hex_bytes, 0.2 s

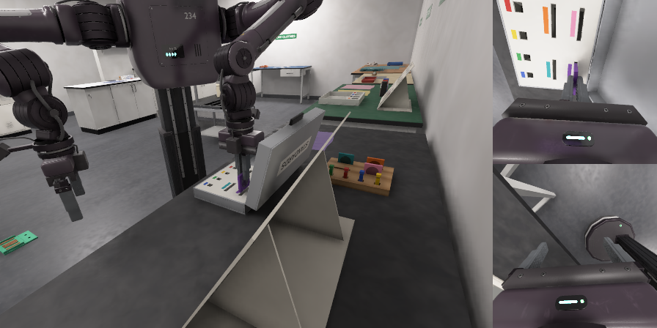R -405 295 473, 0 100 0, -49 0 87, 110. L -23 299 584, 0 100 1, 85 0 -52, 6. Base. Camera 388, -2 42 91, 100 5 0

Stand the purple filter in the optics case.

8008008008008008000008098128227ED7EE82FFFF800800800
